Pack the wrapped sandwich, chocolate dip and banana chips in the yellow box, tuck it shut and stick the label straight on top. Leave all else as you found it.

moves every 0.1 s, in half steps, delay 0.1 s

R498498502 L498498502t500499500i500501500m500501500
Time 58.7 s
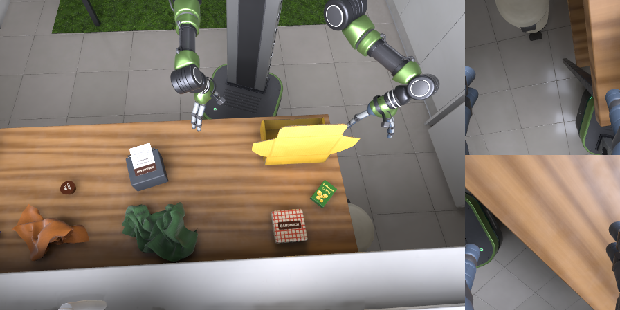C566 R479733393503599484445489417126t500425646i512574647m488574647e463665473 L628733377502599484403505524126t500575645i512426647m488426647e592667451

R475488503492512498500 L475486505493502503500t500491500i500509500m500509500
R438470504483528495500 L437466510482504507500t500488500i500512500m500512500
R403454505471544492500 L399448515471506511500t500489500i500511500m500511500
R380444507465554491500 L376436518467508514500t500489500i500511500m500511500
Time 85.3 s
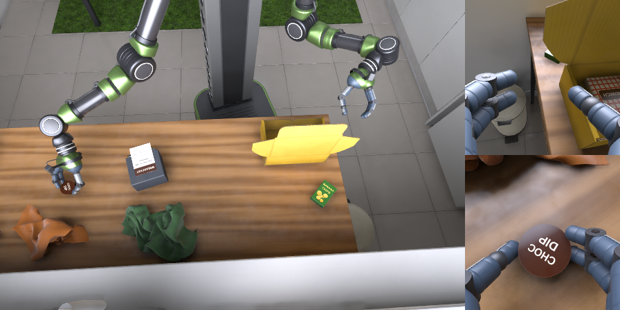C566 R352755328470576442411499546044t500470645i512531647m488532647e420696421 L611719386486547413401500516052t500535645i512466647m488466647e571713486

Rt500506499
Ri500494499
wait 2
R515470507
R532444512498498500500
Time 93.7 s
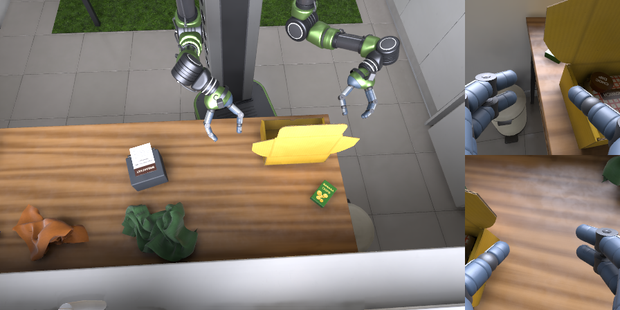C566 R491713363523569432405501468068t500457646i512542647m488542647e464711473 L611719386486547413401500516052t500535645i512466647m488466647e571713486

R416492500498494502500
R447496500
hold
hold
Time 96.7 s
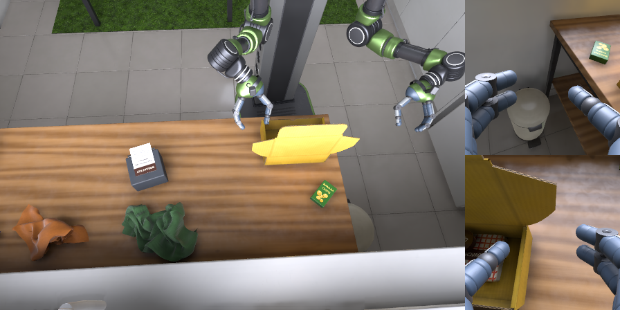C566 R525712373513568428402500482068t500457646i512542647m488542647e534712479 L661719372471547417406500533052t500535645i512466647m488466647e639713477

B512556479
B511550481
R496500501 B509542484
B507534488
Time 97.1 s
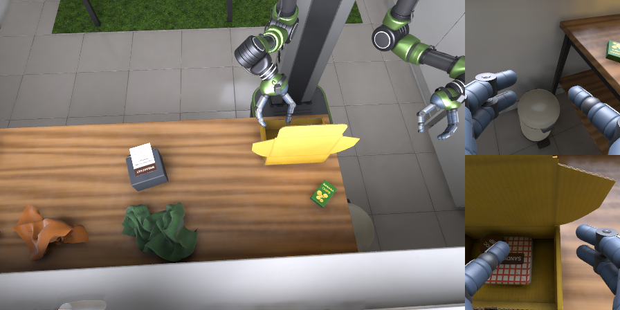C566 R541712374509569428401499487068t500457646i512542647m488542647e556712480 L677719366466547418408500538052t500535645i512466647m488466647e661713472

B505526491
B504517494
hold
hold
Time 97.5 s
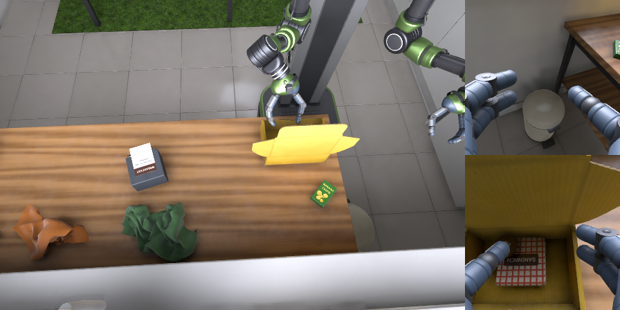C566 R547712374507568427401499489068t500457646i512542647m488542647e563712480 L683719363464547419408500540052t500535645i512466647m488466647e669713469

hold
hold
hold
hold
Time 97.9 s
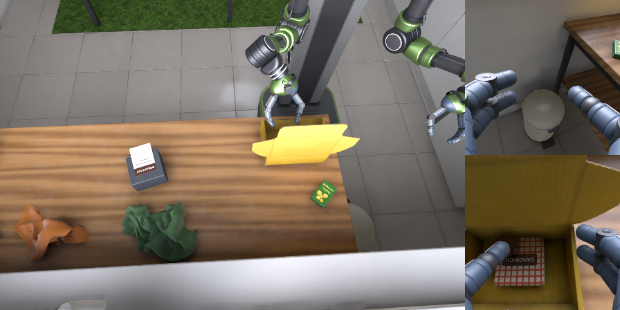C566 R546712374508568427401500489068t500457646i512542647m488542647e563712480 L682719364464547419408500540052t500535645i512466647m488466647e668713469

hold
hold
hold
L463508479503504496500t500503500i500496500m500496500
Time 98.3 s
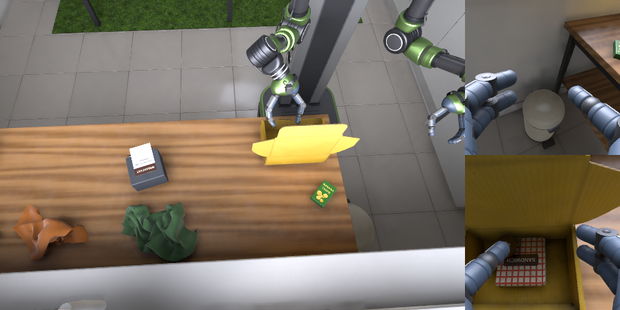C566 R546712374508568428401500489068t500457646i512542647m488542647e563712480 L682719363464547419408500540052t500535645i512466647m488466647e668713469

L429520455507508493500t500509500i500491500m500491500
L399530435510512490500
L388532429512514490500
L380534427513514488500
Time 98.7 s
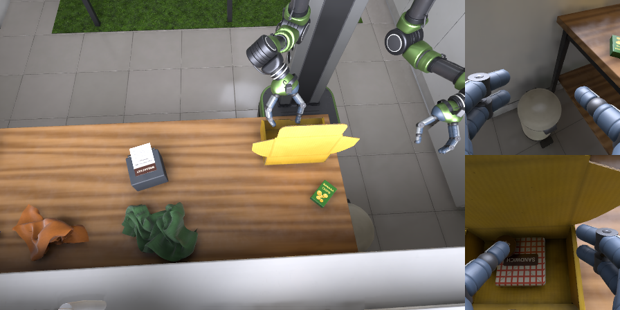C566 R546712374508568428401500489068t500457646i512542647m488542647e563712480 L667724353462553424411502546068t500543645i512458647m488458647e669712465

L380532427513514488500
L374532434513514488500
L371530442512514490500
L367530453512514490500
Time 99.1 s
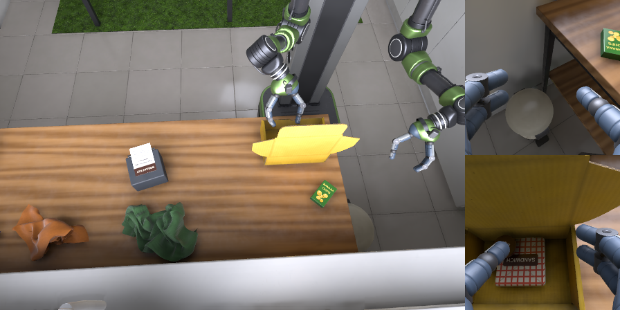C566 R546712374508568428401500489068t500457646i512542647m488542647e563712480 L645730341460562432416504554069t500544645i512458647m488458647e669711453

L363528459513514488500
L363526463513514488500
L362526465513514488500
L362526465512514490500
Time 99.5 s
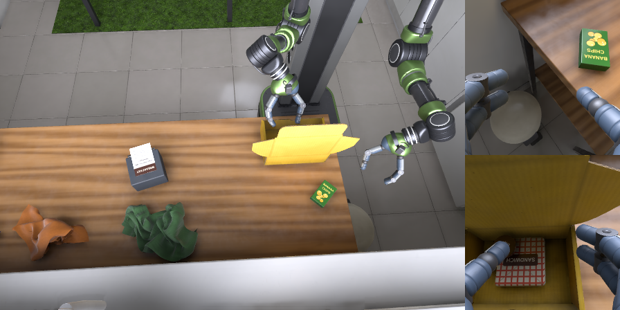C566 R546712374508568428401500489068t500457646i512542647m488542647e563712480 L620736334459570441421505561069t500544645i512458647m488458647e663707441

L362526465512514490500
L368524466512512490500
L378522468512512490500
L403518475510510492500
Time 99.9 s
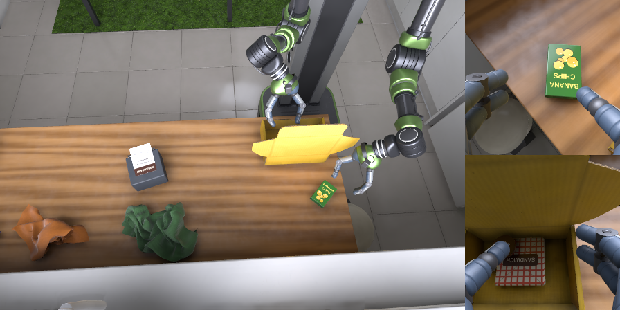C566 R546712374508568428401500489068t500457646i512542647m488542647e563712480 L596741327460577450426505568069t500544645i512458647m488458647e653700427

L432512484505508495500
L465506493
hold
L498496502500500500500
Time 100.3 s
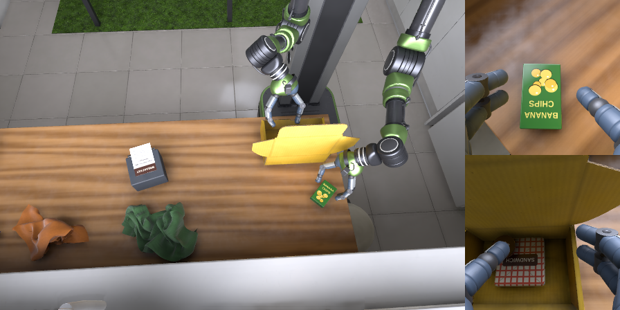C566 R546712374508568428401500489068t500457646i512542647m488542647e563712480 L587743325460579453429505570069t500544645i512458647m488458647e649695421

L502498502
hold
L502502500
L498522498
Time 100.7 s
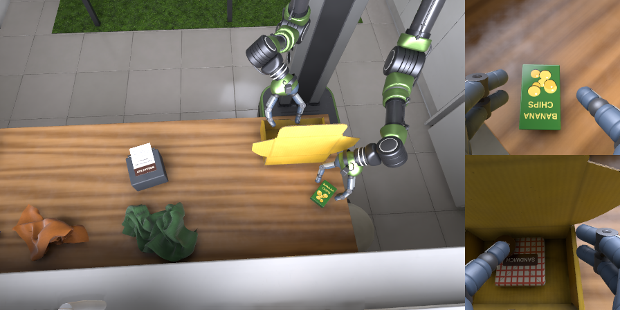C566 R546712374508568428401500489068t500457646i512542647m488542647e563712480 L587743325460579453429505570069t500544645i512458647m488458647e648695421

L495546493
L493558493
L495556493
L498540498
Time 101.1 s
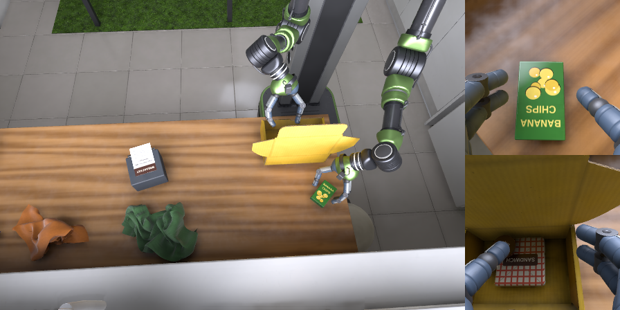C566 R546712374508568428401500489068t500457646i512542647m488542647e563712480 L585752323460579454429505570069t500544645i512458647m488458647e647692418

L500524500
hold
hold
hold
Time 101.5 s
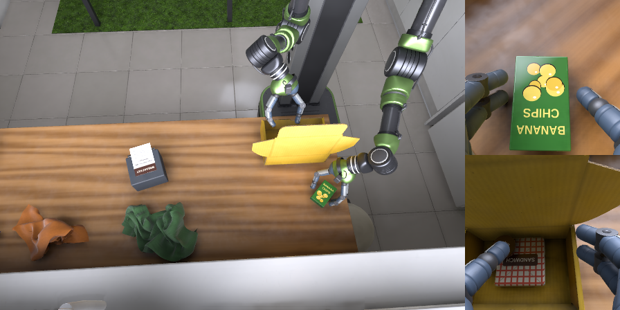C566 R546712374508568428401500489068t500457646i512542647m488542647e563712480 L585755323460579453429505570069t500544645i512458647m488458647e647692417

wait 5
Lt500495500i500505500m500505500
hold
Lt500495500i500505500m500505500
Lt500495500i500505500m500505500
Lt500495500i500505500m500505500
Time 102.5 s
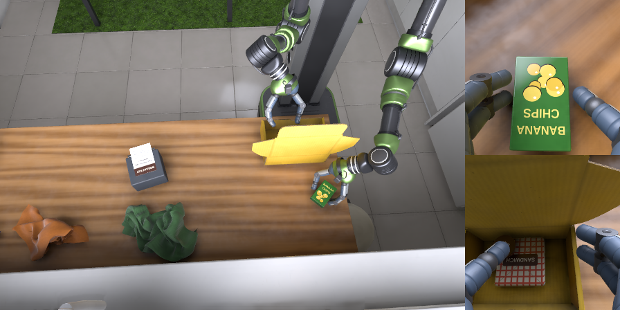C566 R546712374508568428401500489068t500457646i512542647m488542647e563712480 L585755323460579453429505570059t500539645i512462647m488462647e647692417

Lt500495500i500505500m500505500
Lt500495500i500505500m500505500
Lt500499500i500501500m500501500
Lt500497500i500502500m500502500
Lt500494499i500504499m500504499
hold
Lt500494499i500505499m500505499
hold
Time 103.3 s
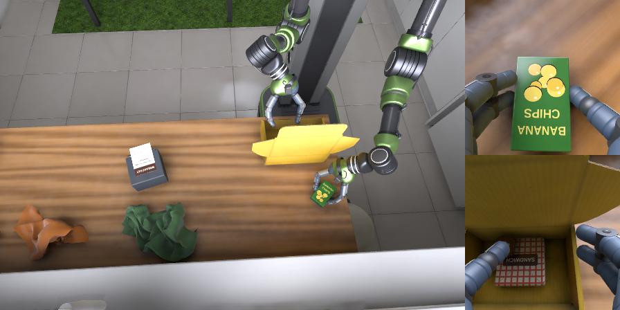C566 R546712374508568428401500489068t500457646i512542647m488542647e563712480 L585755323460579453429505570050t500534645i512467646m488467647e647692417

hold
L515476505500498500500
L531454510500494500500
L562446518500484500500
L586454527500476500500i500501500m500506499
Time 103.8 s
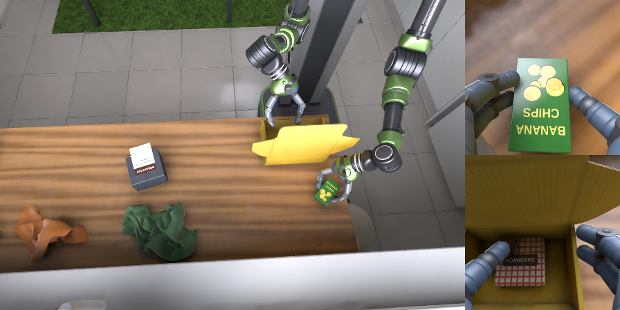C566 R546712374508568428401500489068t500457646i512542647m488542647e563712480 L590749324462579452426505567048t500533645i512470646m488466647e650696421

L611464534500470500500
L621470540500468502500
L618470552500466500500
L607466566500466500500
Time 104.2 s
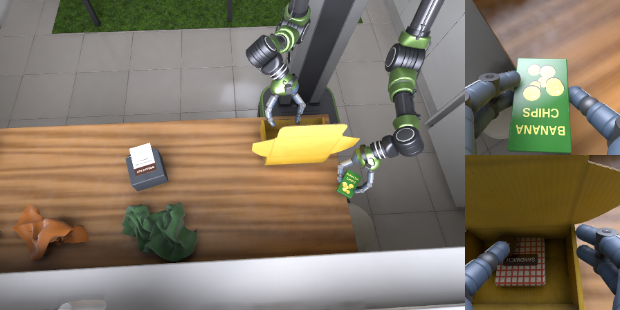C566 R546712374508568428401500489068t500457646i512542647m488542647e563712480 L611743331471579446415505552048t500533645i512470646m488466647e659705437

L585460584500466500500
L564456598500466500500
L532456608500466500500
L498458612500466500500
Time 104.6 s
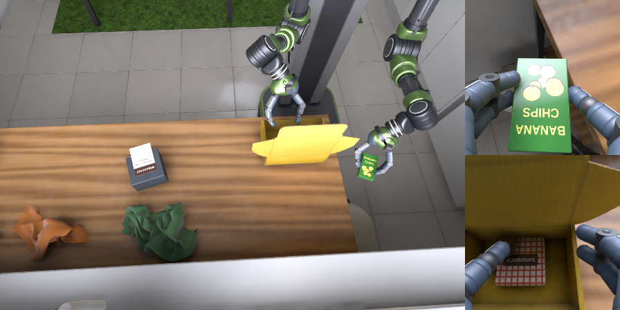C566 R546712374508568428401500489068t500457646i512542647m488542647e563712480 L624736347484579441406505533048t500533645i512470646m488466647e663711457

L463462615500466500500
L441466615500466500500
L432470609500466500500
L433474601500470500500
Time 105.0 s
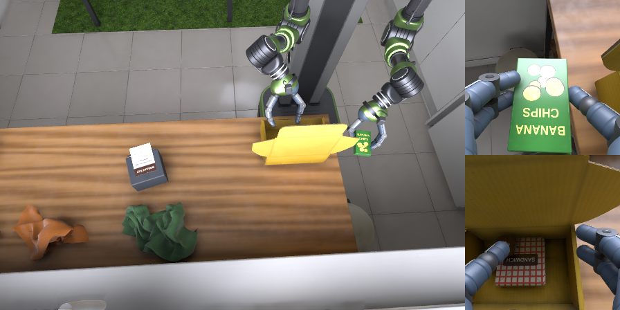C566 R546712374508568428401500489068t500457646i512542647m488542647e563712480 L616730367497579439401505511048t500533645i512470646m488466647e666713475

L448478579500476500500
L462484556500484502500
L480492531
L491496515500496500500
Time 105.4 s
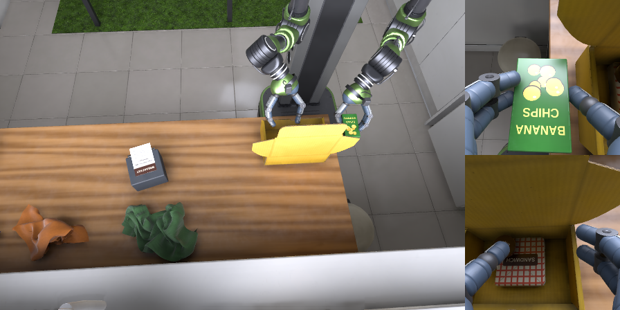C566 R546712374508568428401500489068t500457646i512542647m488542647e563712480 L608727379504579439400505500048t500533645i512470646m488466647e670713479

L499500504
L502500502500500500500
hold
hold
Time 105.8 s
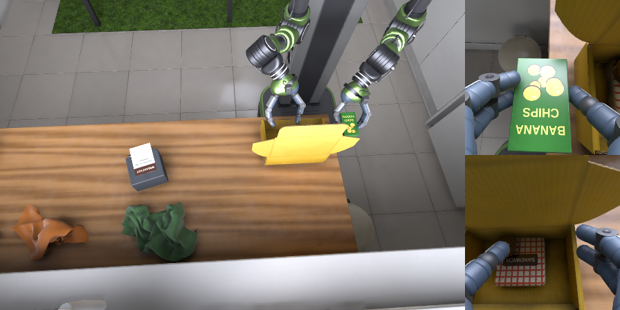C566 R546712374508568428401500489068t500457646i512542647m488542647e563712480 L608727379505579439400505499048t500533645i512470646m488466647e670713479

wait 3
L500500502
Li500499501
hold
hold
R502496502 L500496502
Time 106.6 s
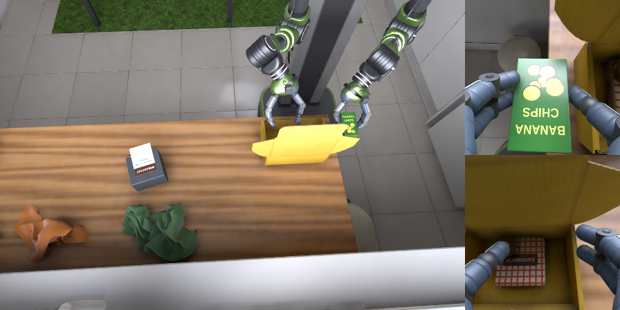C566 R546712374508568428401500489068t500457646i512542647m488542647e563712480 L608727379504579439400505499048t500533645i512469647m488466647e670713479

R502488502e500488500 L500488502e500488500
R500474502e500476500 L500474502e500476500
R500460502e500460500 L502460502e500460500
R500448502e498454498 L502448502e498454500
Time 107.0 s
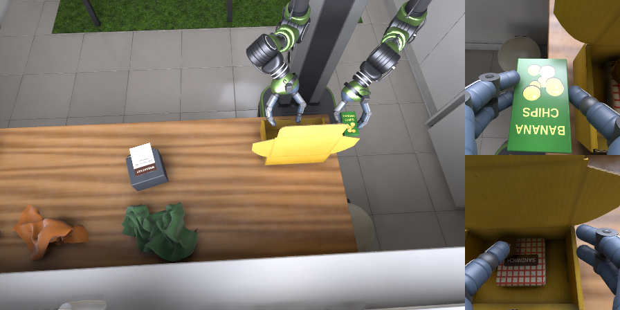C566 R546709374508568428401500489068t500457646i512542647m488542647e563708479 L608724379504579439400505499048t500533645i512469647m488466647e670709479

R502438502e497452495 L502438502e497450495
R502440502e497452495 L500440502e497450495
R502446502e498452498 L500446500e498450498
R502450502e500450500 L500450502e500450500
